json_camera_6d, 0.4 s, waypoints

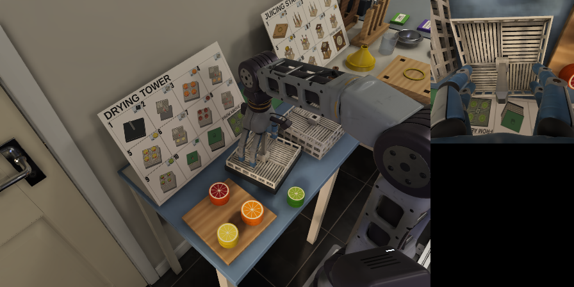R 126 4 892, 9 67 73, -58 64 -51, 107, tips 18 -61 150, 18 62 150, -18 62 149, -18 -62 149. Camera 1538, -9 -68 -73
{"arm": {"position": [0.126, 0.004, 0.892], "rotation": [0.809, 0.378, -0.449, -0.580, 0.636, -0.509], "gripper": 0.107, "thumb": [0.018, -0.061, 0.150], "index": [0.018, 0.062, 0.150], "middle": [-0.018, 0.062, 0.149], "ring": [-0.018, -0.062, 0.149]}}

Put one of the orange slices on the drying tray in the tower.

{"arm": {"position": [0.126, 0.004, 0.892], "rotation": [0.809, 0.378, -0.449, -0.580, 0.636, -0.509], "gripper": 0.126, "thumb": [0.018, -0.075, 0.146], "index": [0.018, 0.074, 0.147], "middle": [-0.018, 0.074, 0.147], "ring": [-0.018, -0.074, 0.147]}}
